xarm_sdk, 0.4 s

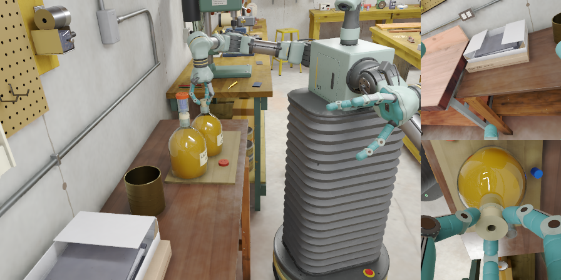R 542 -198 253, -3 -3 -100, 49 -87 1, 29, tips 0 -21 146, 20 11 146, -20 11 146. L 344 515 416, 97 -6 -25, -5 -100 7, 142, tips 0 82 147, 71 -41 147, -71 -41 147. Base. Camera 789 1138 740, -17 -88 -45, -97 22 -6
right.set_servo_cartesian([541.9, -198.2, 252.6, 179.2, 2.5, 29.4])
right.set_gripper_position(172)
right.move_thumb(0.0, -21.4, 146.3)
right.move_index(20.0, 11.3, 146.2)
right.move_middle(-19.8, 11.5, 146.2)
left.set_servo_cartesian([344.2, 515.5, 415.9, 163.8, -75.2, 13.1])
left.set_gripper_position(850)
left.move_thumb(0.0, 82.0, 146.6)
left.move_index(71.1, -41.0, 146.5)
left.move_middle(-71.1, -41.0, 146.5)
base.move(0.0, 0.0, 0.0)

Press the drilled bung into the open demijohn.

right.set_servo_cartesian([542.0, -198.3, 241.3, 179.3, 2.4, 29.4])
right.set_gripper_position(84)
right.move_thumb(0.0, -11.6, 142.2)
right.move_index(7.3, 3.8, 140.2)
right.move_middle(-7.3, 3.6, 140.2)
left.set_servo_cartesian([344.0, 515.4, 415.9, 164.0, -75.1, 12.9])
